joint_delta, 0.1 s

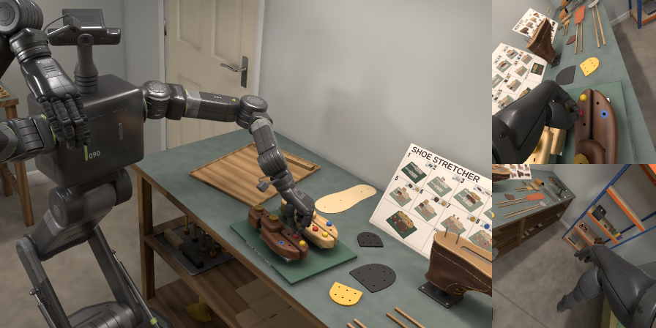R joints 128 48 -64 82 -94 115 -147, 423 -306 578, 0 0 -100, 100 0 0, 96, tips 15 -12 123, 21 106 124, 4 106 125, -13 107 122, -28 104 102. L joints 71 60 -78 100 46 -66 63, 542 332 100, 0 0 -100, -97 -26 0, 0, tips 15 -41 123, 17 -53 125, 6 -44 68, -10 -41 60, -21 -40 55. Torso joints 303. Base. Camera 1285 -775 1022, -58 67 -47, 73 68 6

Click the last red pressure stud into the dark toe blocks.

L492498498497493507504501t501497499i500503499m500500500r500500500l501500499 B500500500
